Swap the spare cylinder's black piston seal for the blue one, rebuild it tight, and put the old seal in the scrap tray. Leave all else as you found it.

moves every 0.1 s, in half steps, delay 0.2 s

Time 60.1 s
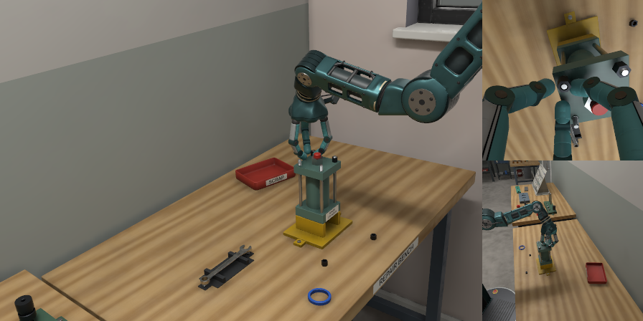C525 R536637546501600500508500400019t500482652i516509653m484509652e589586488

hold
hold
hold
R499500498
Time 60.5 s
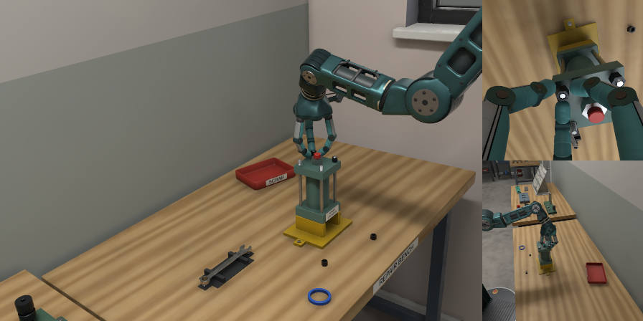C525 R538636547500600500508500400019t500482652i516509653m484509652e589586488

R511498496
R526496490
R520498486
R493500488
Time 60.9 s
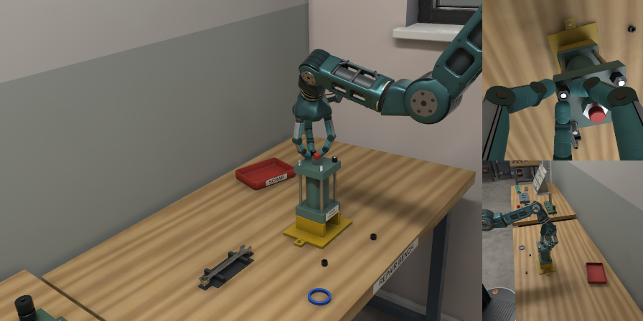C525 R538636547500600500508500400019t500482653i516509652m484509652e590587487

R468500491
R458500497
R466500507
R488500520t500503499
